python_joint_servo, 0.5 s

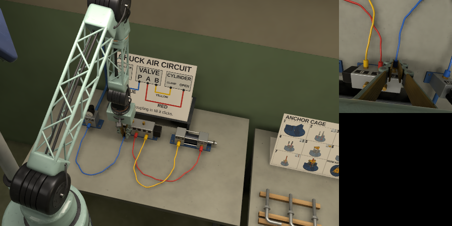R joints -32 54 131 -5 -11 -3, 529 324 63, 8 7 -99, -64 77 0, 15. Torso joints 347. Base. Camera -17 -640 1563, 42 48 -77, 79 -61 5
arm.servo_j([-0.566, 0.941, 2.280, -0.088, -0.188, -0.044])
arm.gripper.move(0.015)
torso.move(0.347)
base.move(0.000, 0.000, 0.000)

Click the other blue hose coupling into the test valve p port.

arm.servo_j([-0.569, 0.942, 2.250, -0.100, -0.179, -0.030])
arm.gripper.move(0.000)
